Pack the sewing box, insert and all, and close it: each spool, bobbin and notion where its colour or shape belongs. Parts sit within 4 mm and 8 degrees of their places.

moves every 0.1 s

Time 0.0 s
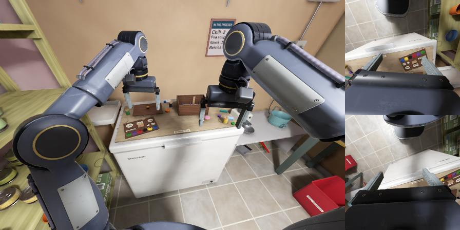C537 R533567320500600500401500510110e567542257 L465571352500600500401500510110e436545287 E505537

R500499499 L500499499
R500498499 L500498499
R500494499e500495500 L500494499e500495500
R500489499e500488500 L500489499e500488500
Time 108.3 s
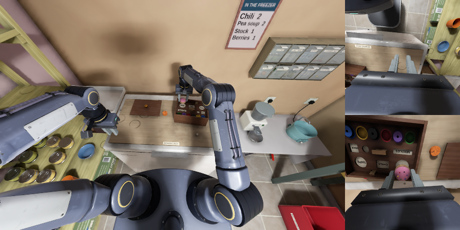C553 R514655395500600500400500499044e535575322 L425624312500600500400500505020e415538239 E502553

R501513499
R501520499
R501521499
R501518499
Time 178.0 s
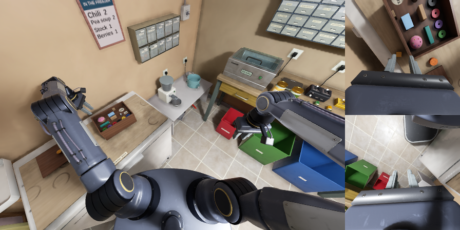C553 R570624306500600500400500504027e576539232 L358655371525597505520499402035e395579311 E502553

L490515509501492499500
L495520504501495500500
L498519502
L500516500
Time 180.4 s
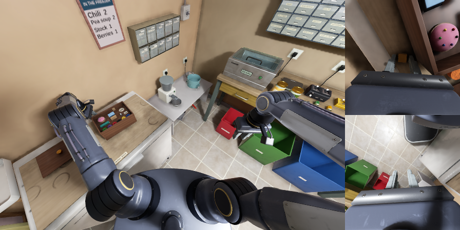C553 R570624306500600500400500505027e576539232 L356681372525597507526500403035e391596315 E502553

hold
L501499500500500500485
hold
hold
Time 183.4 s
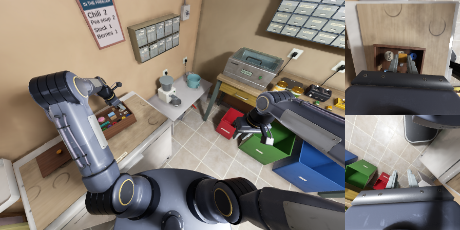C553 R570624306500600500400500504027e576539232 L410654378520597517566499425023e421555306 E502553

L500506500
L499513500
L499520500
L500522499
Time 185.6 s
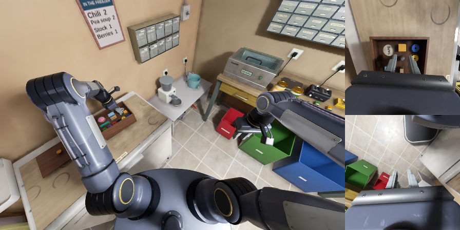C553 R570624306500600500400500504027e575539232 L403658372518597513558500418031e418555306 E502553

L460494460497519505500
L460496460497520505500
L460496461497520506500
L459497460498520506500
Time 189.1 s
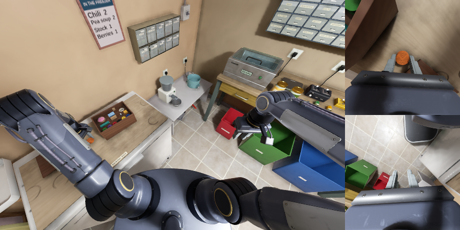C553 R570624306500600500400500505027e576539232 L357682330500600500486500401037e396563297 E502553

L501488499
L503476503
L507463508
L511454513
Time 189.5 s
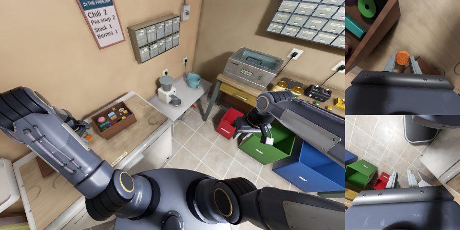C553 R570624306500600500400500505027e576539232 L359673331500600501486501401037e399558295 E502553

L514452517
L515459519
L515469518
L518480523
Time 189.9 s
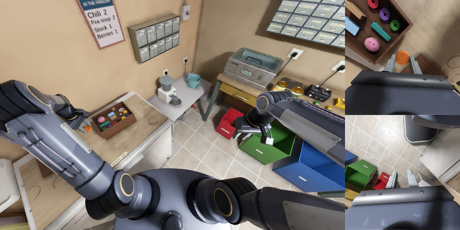C553 R570624306500600500400500505027e576539232 L364656339500600500486500401037e406551291 E502553

L524490531
L530497538
L533500541
L533500542
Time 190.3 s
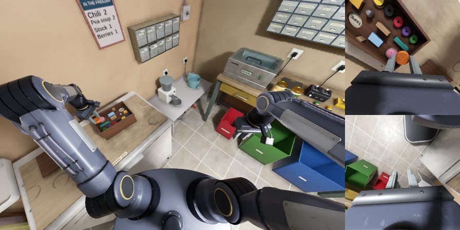C553 R570624306500600500400500504027e576539232 L376654354500600500486500401037e411553298 E502553

L533500543
L533501543500501500500
L534501544
L532501541
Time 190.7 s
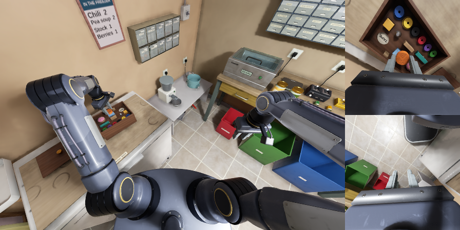C553 R570624306500600500400500505027e576539232 L390654372500600500485500401037e417558309 E502553

L528500536
L522500527
L515500519
L508500510
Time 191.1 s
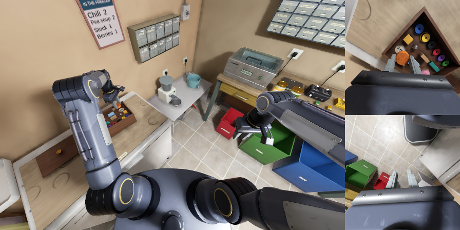C553 R570624306500600500400500504027e575539232 L399655384500600500485500401037e421564316 E502553

hold
hold
hold
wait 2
L499499499
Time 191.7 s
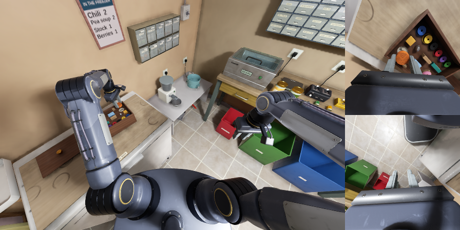C553 R570624306500600500400500504027e576539232 L400655385500600500485500401037e422565317 E502553

hold
hold
L500500499
hold
L500500499
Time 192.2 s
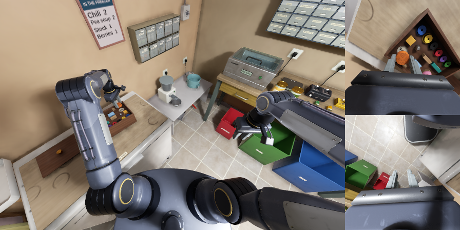C553 R570624306500600500400500504027e576539232 L400655385500600500485500401037e421565317 E502553

L500505499
L500512499
L500520499
L500521499
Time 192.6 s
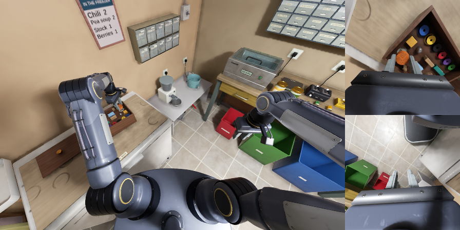C553 R570624306500600500400500505027e576539232 L400660385500600500485500401037e421567318 E502553

L500517498
L501511498
L501507499
L500505500
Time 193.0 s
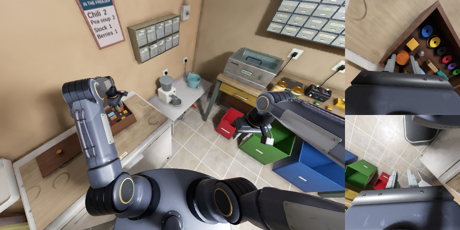C553 R570624306500600500400500504027e576539232 L400666385500600500485500401037e421569320 E502553

L500503499
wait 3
L500500499500500500510
L500500499500500500508
hold
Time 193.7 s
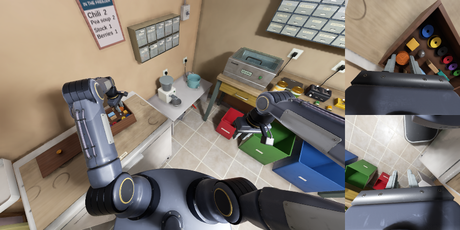C553 R570624306500600500400500505027e575539232 L400667385500600500485500401037e421570320 E502553

hold
hold
hold
L500497500
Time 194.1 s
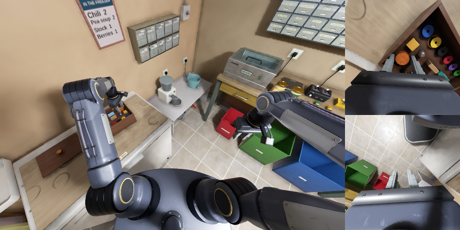C553 R570624306500600500400500504027e576539232 L400667385500600500485500401045e421570320 E502553

L500490499
L499481498
L496472494
L489468489500502500492
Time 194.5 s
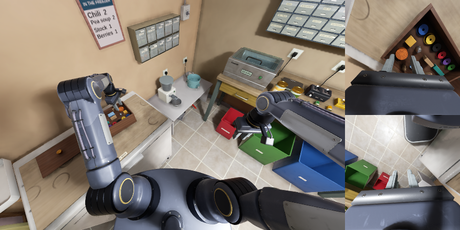C553 R570624306500600500400500505027e576539232 L399659384500600500485500401045e421566318 E502553

L477477477500504500500
L465491466500505500500
L460500459500506500500
L459501458500507500500
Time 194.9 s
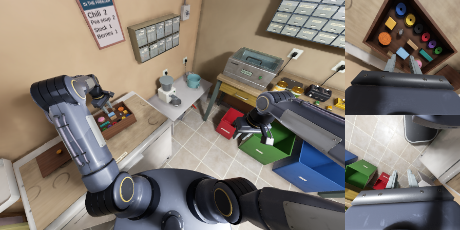C553 R570624306500600500400500504027e576539232 L385655371500600500477500403037e415560309 E502553

L458501458500507501500
L458500458500506501500
L459500459500506500500
L458501458499506500500
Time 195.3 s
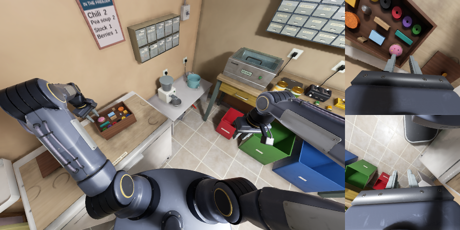C553 R570624306500600500400500504027e576539232 L367656354500600500468500405037e407556300 E502553

L459504459500507500500
L460507460500507500500
L460511459500506500500
L461514461500506500500
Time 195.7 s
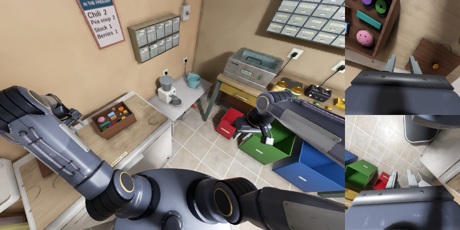C553 R570624306500600500400500504027e576539232 L350659338500600500460500408037e399557293 E502553

L461516461500506501500
L460517460500506501500
L461517460500506500500
L461518461500506500500
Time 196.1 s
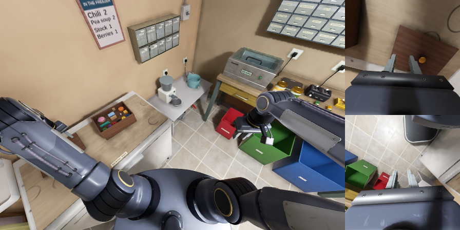C553 R570624306500600500400500504027e576539232 L334667322500600500452500412037e390562289 E502553

L465516465500506500500
L470513469500505501500
L478509476500504501500
L487505485
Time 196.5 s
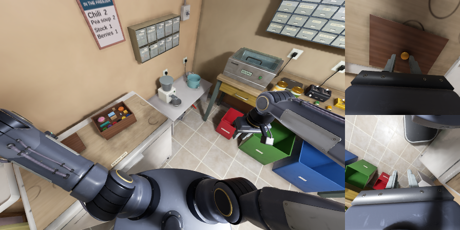C553 R570624306500600500400500505027e576539232 L322672311500600500446500416037e382569286 E502553

L495501494
hold
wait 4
L501499500
L502499500
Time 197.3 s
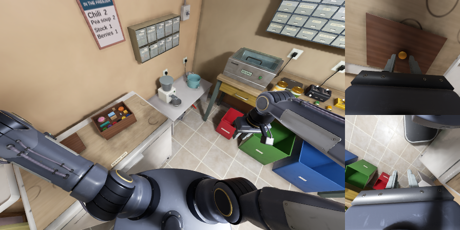C553 R570624306500600500400500505027e576539232 L321672310500600500446500416037e382570285 E502553

hold
hold
hold
L500504499
L500510499500501500500
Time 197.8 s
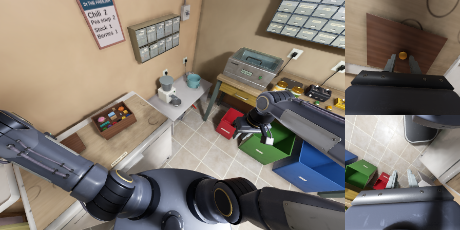C553 R570624306500600500400500504027e576539232 L321673310500600500446500416037e381570285 E502553

L500514499
L500514499500500500500
L501511499
L501507499
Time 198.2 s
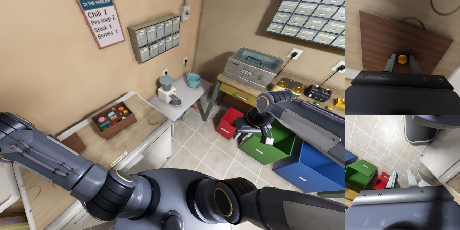C553 R570624306500600500400500504027e576539232 L321679310500600500445500416037e380573286 E502553

hold
hold
L501499499500500500463
hold
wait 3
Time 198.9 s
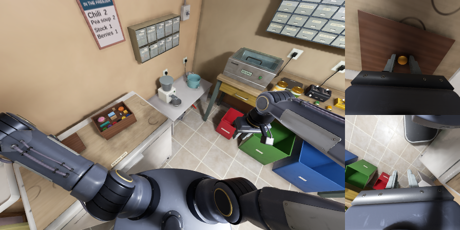C553 R570624306500600500400500504027e576539232 L321680310500600500445500416037e379574286 E502553

hold
hold
hold
L501497500
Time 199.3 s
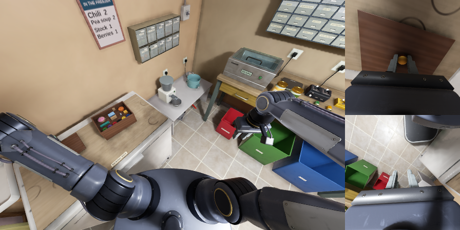C553 R570624306500600500400500504027e576539232 L321680310500600500445500416025e379574287 E502553

L502491501
L505482503
L515470510500501501500
L525462518
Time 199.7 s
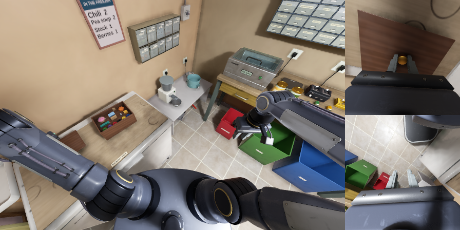C553 R570624306500600500400500504027e576539232 L325672313499600500445500417025e383569286 E502553

L533458524500501501500
L534460525500501501500
L532462525501502501500
L530466523501502501500
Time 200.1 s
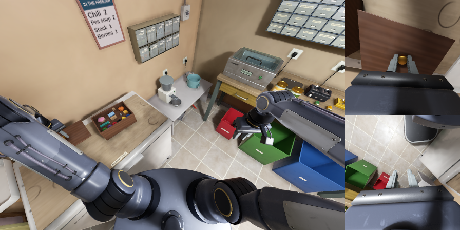C553 R570624306500600500400500505027e576539232 L338656323498600500443499418025e393557286 E502553

L526474519500501501500
L523484516
L528491520500501501500
L535495526
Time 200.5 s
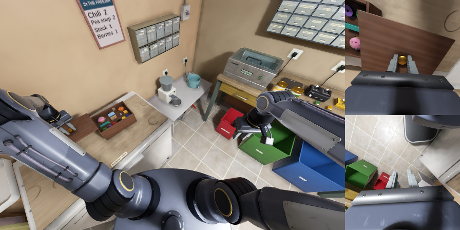C553 R570624306500600500400500504027e576539232 L350651332496600500442498418025e400552286 E502553

L542496532501502502500
L544496534501502502500
L546496535501502502500
L544497533500502501500
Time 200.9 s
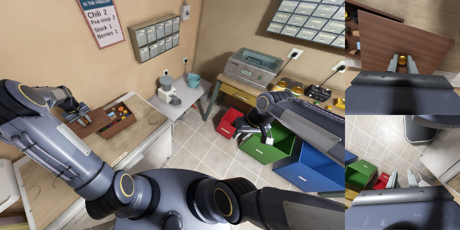C553 R570624306500600500400500505027e576539232 L367650346493600501441497420025e406549289 E502553

L545496534501502501500
L545496534501502501500
L541496531501502501500e512503514
L535498526500501501500e510504514
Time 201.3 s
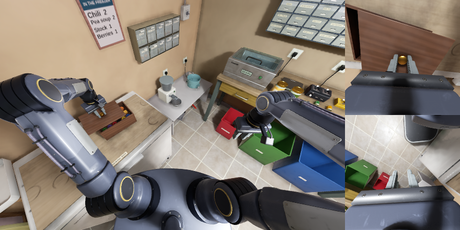C553 R570624306500600500400500505027e576539232 L385649359492600502438496421025e412550295 E502553

L523502517500501501500
L512505509
L504504502
hold
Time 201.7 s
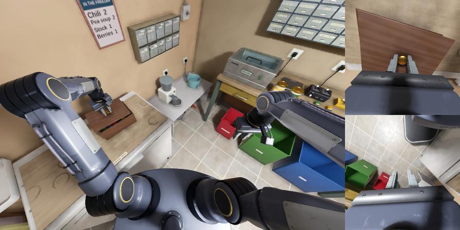C553 R570624306500600500400500504027e576539232 L390651363491600502438496422025e415551298 E502553

hold
hold
L500499499
hold
hold
L499499498
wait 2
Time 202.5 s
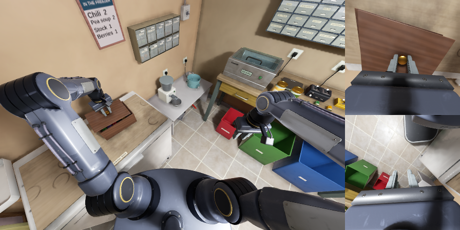C553 R570624306500600500400500504027e576539232 L389651363491600502438496422025e414551298 E502553

hold
L504499502
L506500504
L507500505
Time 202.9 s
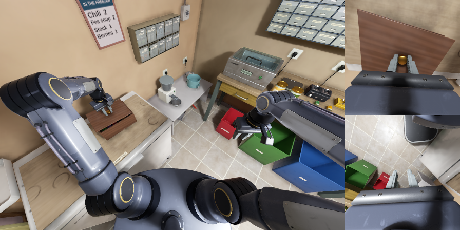C553 R570624306500600500400500504027e576539232 L391652364491600501438496422025e415552299 E502553

L506499504
L505502503
L502505500
L503505499
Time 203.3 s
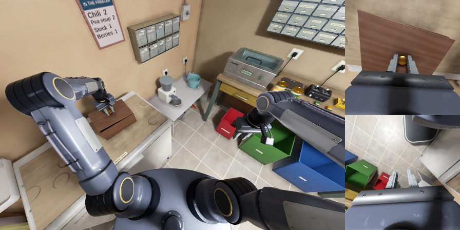C553 R570624306500600500400500504027e576539232 L392654365491600501438496422025e415552301 E502553

L504503499500499499500
L503504499500499497500
L501506499499500494500
L500506500499500494500
